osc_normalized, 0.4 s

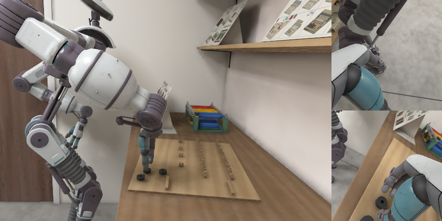R 204 -619 881, 1 0 -100, 46 89 1, 37, tips 21 29 153, 34 86 154, 9 86 154. L -4 355 619, -53 33 -78, -1 92 40, 119, tips 21 14 152, 30 -130 154, 6 -130 154. Base. Camera -115 -1417 1280, 42 88 -23, 91 -42 6

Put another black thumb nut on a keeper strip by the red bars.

[0.035, 0.049, -0.102, 0.000, 0.000, 0.000, 0.39, 0.000, 0.000, 0.000, 0.000, 0.000, 0.000, 0.000, 0.000, 0.000, 0.000, 0.000, 0.000, 0.000, 0.000, 0.000, -1.00, 0.000, 0.000, 0.000, 0.000, 0.000, 0.000, 0.000, 0.000, 0.000, 0.000, 0.000, 0.000]
